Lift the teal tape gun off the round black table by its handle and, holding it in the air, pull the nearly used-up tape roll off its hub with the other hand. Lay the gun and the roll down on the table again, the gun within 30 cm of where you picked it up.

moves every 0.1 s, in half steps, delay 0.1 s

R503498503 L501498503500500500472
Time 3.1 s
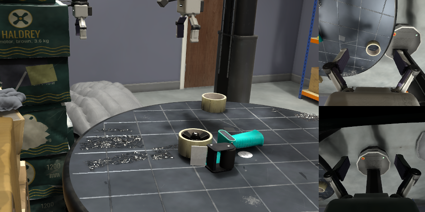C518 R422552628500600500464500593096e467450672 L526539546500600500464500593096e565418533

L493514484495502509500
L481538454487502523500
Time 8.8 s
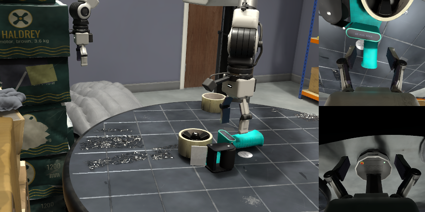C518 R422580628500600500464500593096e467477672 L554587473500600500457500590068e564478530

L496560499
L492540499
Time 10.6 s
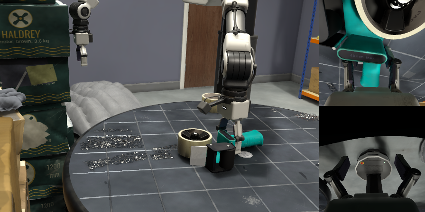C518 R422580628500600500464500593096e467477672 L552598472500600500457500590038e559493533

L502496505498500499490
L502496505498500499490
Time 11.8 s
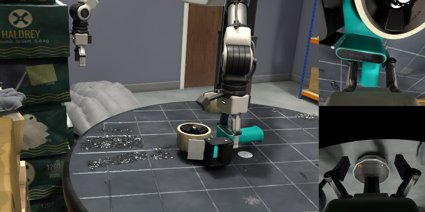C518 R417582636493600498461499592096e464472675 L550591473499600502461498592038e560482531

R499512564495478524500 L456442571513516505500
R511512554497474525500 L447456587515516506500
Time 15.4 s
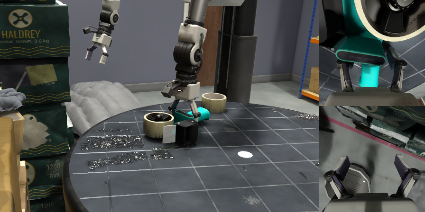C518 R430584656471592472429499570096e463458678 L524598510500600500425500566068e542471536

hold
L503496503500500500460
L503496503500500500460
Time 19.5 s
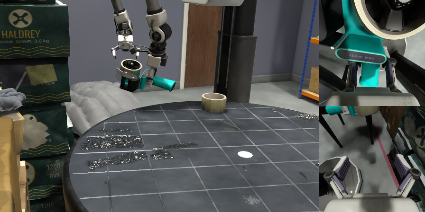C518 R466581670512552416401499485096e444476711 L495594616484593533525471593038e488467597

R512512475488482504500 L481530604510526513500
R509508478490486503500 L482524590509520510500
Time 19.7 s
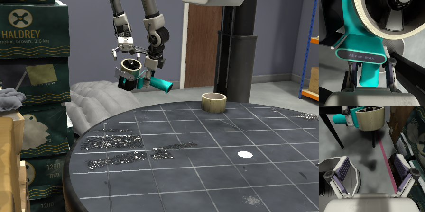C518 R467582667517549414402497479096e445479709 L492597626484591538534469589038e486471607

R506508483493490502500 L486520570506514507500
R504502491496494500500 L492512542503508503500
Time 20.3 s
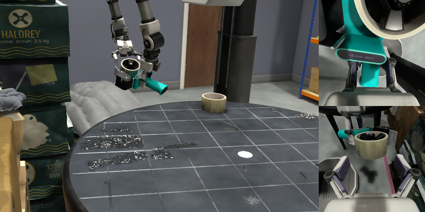C518 R468584664522545414404495473096e445481708 L490600638484589542543468584038e485475616

hold
hold
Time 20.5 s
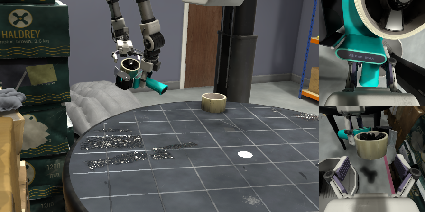C518 R468584664522545414404496473096e445481708 L490600638484589542543468584038e485475616

L503498499
R504498500 L501500496
L501500496
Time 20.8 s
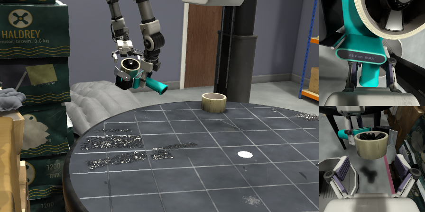C518 R468584664522545414404496473096e445481708 L490600638484589542543468584038e485475615

hold
hold
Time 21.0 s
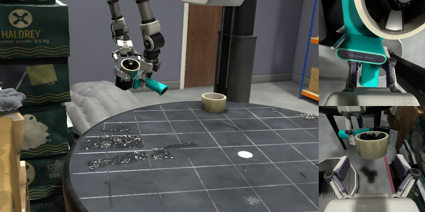C518 R468583664522545414404496473096e445481708 L489601638484589542543468584038e485475615

hold
R506510479
R511520455
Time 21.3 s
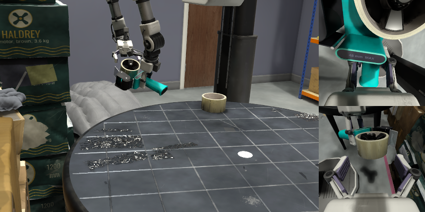C518 R468584664522545414404496473096e446482707 L490601638484589542543468584038e485475615

R517532434
R517534427499500502500
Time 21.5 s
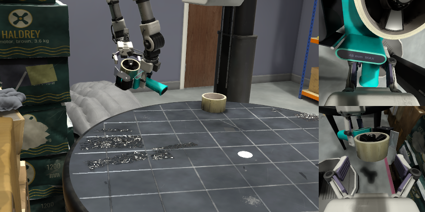C518 R469586659523545414404496472096e449484701 L490601638484589542543468584038e485475615

R518534432
R517528440
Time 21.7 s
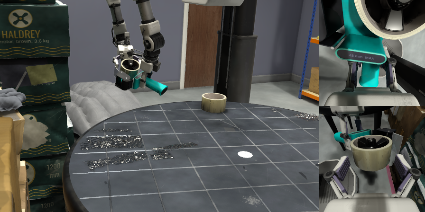C518 R471590652523545414404495472096e452488695 L490601638484589542543468584038e485475615

R514524454
R509518465
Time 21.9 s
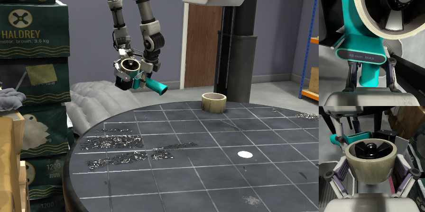C518 R472593647523545414404495472096e455490691 L490601638484589542543468584038e485475615

R507510481
R503502493
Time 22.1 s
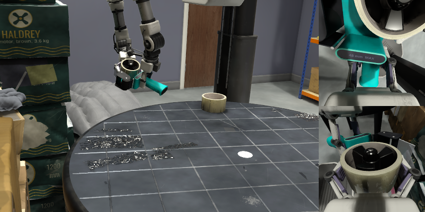C518 R473594643523545413404495472096e456492689 L490601638484589542543468584038e485475615

hold
hold
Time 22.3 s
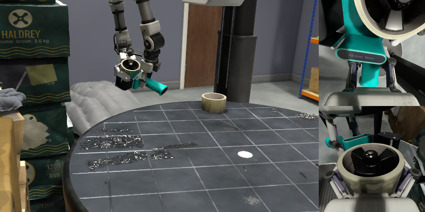C518 R473595643522545413404495473096e456492689 L490601638484589542543468584038e485475615

R505500498500500500460
R507502494500500500460
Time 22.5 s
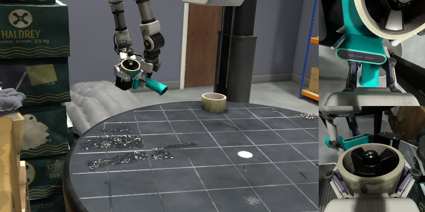C518 R473595643522545413404495473096e456492689 L490601638484589542543468584038e485475615

R511506489500500500460
R515508484501500503490
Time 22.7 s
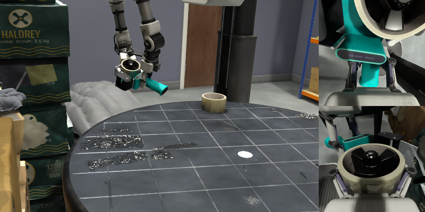C518 R474595642522545413404495473088e457492689 L490601638484589542542467585038e485475615

R519508479501500503490
R523504474503498503490
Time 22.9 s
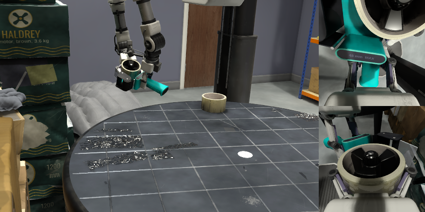C518 R474595641522545413404494473087e457492688 L491601637484589542541467585038e485476614

R527496470503498503500
R528488466505498504500
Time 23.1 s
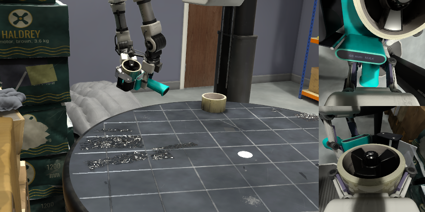C518 R475595640522546414404494472087e458491687 L491601637483589543540466585038e485476613

R529482464503500503500
R526482465503500503500
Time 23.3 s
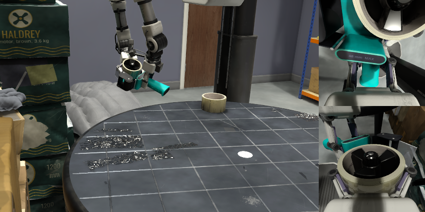C518 R475593639522547415405493471087e459489684 L492600636481588544540466585038e485476611

R525488469 L485502516494508500500
R523494473
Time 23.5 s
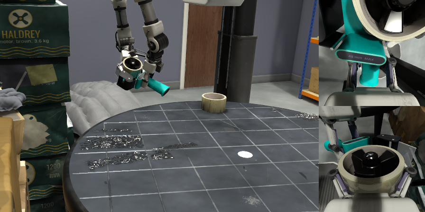C518 R476591638522548415405492471087e459486683 L492600636481588544540466585038e485476610

hold
hold
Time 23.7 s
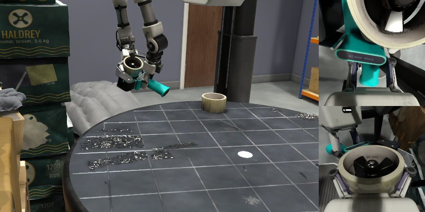C518 R476590638522548415405492471087e460486682 L492601636482588544540466585038e485477611

hold
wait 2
R508496497498504499500
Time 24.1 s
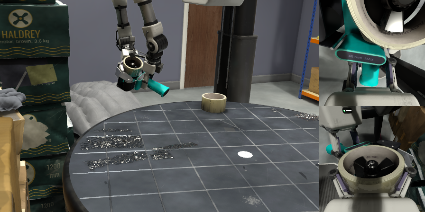C518 R476590638522548415405492471087e460486682 L492601636482588544540466585038e485477611

R499482508496508500500
R499464504494508500500 L489494513
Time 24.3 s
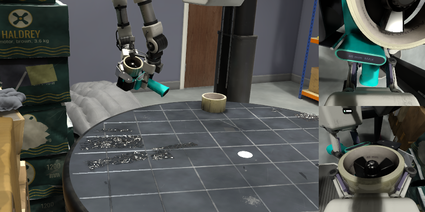C518 R476589638520547414404492473087e459485683 L491601637483588544542467584038e485476613

R502450494
R501438496
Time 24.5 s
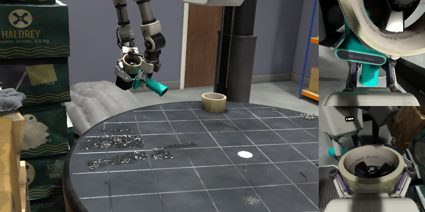C518 R476585638519546413404492475087e460482681 L490601638483589542543468584038e485475615

R496430511
R483428545
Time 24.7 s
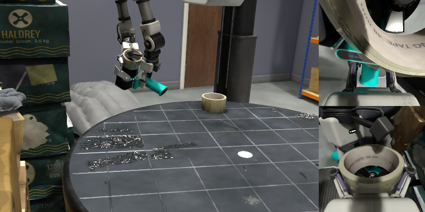C518 R475579639518546413403492475087e460476680 L490601638483589542543468584038e485475615

R474430573
R472432590498500499500
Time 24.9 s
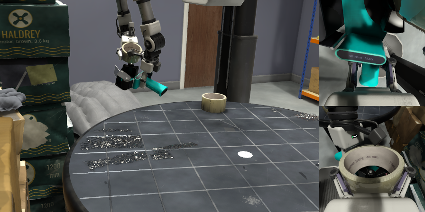C518 R473572645518546413403492475087e456469685 L490601638483589543543468584038e485475615

R473438586 L503496499
R480450569 L506488479498498499500
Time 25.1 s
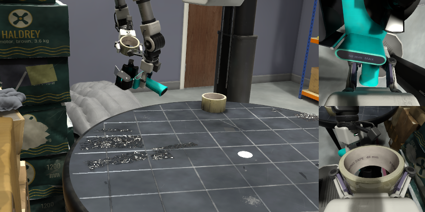C518 R470566653518545413403492476087e451464694 L490601638483589543543468584038e485475615

R486466546 L509478454494496498500
R495480524 L512470430493494497500
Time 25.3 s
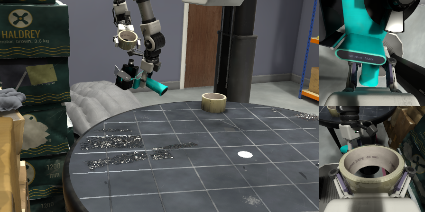C518 R468562658518545413403492476087e448460700 L490599634484590541542469585038e485473611

L513466415491492496500
L515464405489492496500
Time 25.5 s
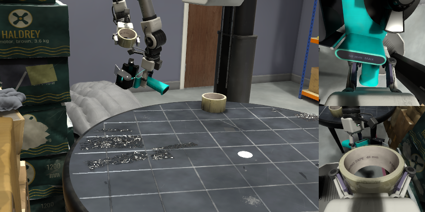C518 R468561659518545413403492475087e448459702 L492596626484591538540470587038e486470604

L517460400485490494500
L516460397485490494500
